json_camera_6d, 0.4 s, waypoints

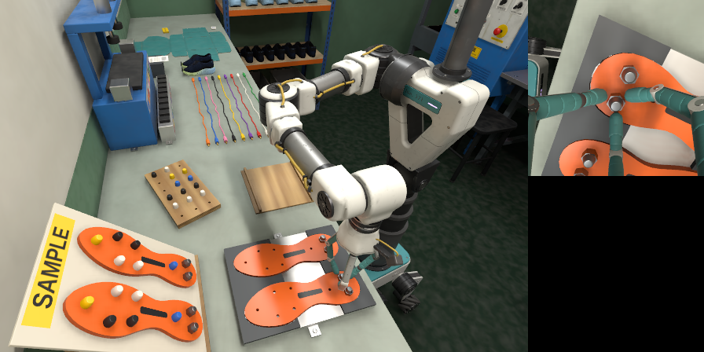R 188 239 710, -2 74 67, -99 9 -13, 22, tips 0 -18 200, 15 9 199, -15 9 199. Base. Camera 1529, 2 -74 -67
{"arm": {"position": [0.188, 0.239, 0.710], "rotation": [0.156, 0.668, -0.727, -0.988, 0.092, -0.127], "gripper": 0.022, "thumb": [0.000, -0.018, 0.200], "index": [0.015, 0.009, 0.199], "middle": [-0.015, 0.009, 0.199]}, "base": [0.000, 0.000, 0.000]}

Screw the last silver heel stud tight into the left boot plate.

{"arm": {"position": [0.188, 0.240, 0.711], "rotation": [0.181, 0.665, -0.724, -0.983, 0.109, -0.145], "gripper": 0.016, "thumb": [0.000, -0.013, 0.200], "index": [0.011, 0.007, 0.199], "middle": [-0.011, 0.006, 0.199]}, "base": [0.000, 0.000, 0.000]}
